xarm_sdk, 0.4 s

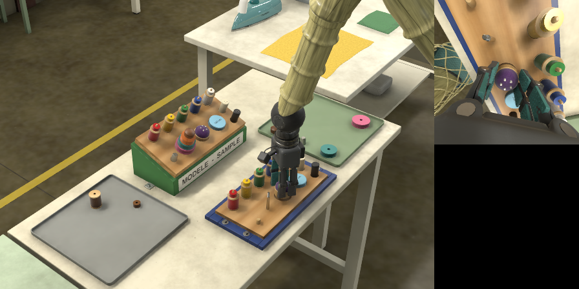R 555 -343 58, -1 0 -100, 39 -92 0, 42. Base. Camera 578 1019 1204, 9 -80 -60, -99 -11 0
arm.set_servo_cartesian([555.1, -342.9, 58.4, -179.9, 0.4, 22.8])
arm.set_gripper_position(320)
base.move(0.0, 0.0, 0.0)

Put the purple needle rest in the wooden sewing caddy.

arm.set_servo_cartesian([554.4, -342.0, 53.4, -180.4, 0.5, 22.8])
arm.set_gripper_position(249)
base.move(-0.1, 0.0, 0.0)
